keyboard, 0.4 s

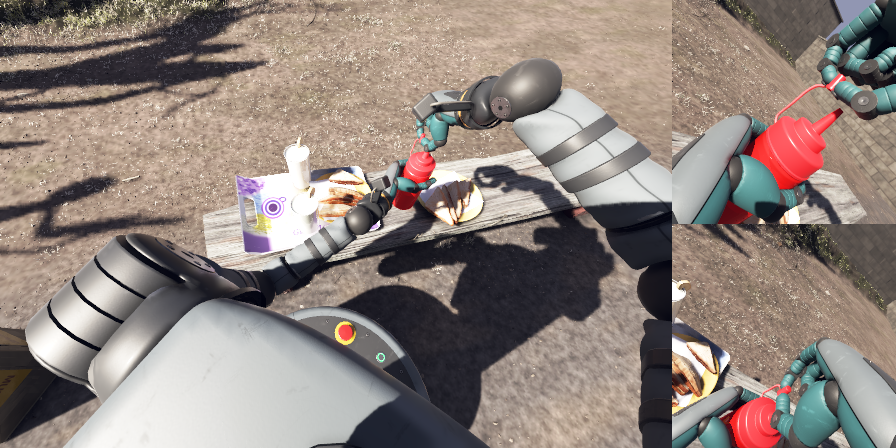R 180 317 393, -1 99 17, -15 -17 97, 0, tips 17 35 106, 19 54 109, 6 45 63, -10 43 56, -22 42 51. L 224 413 388, 98 11 16, 16 5 -99, 23, tips 21 -23 122, 20 -65 124, 4 -58 124, -13 -65 121, -28 -81 110. Camera 786, 0 86 51, 100 0 0

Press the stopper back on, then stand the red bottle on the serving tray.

R> a1 w1 thumb 0 0 2 index 0 -1 0 L> x15 little 1 2 0
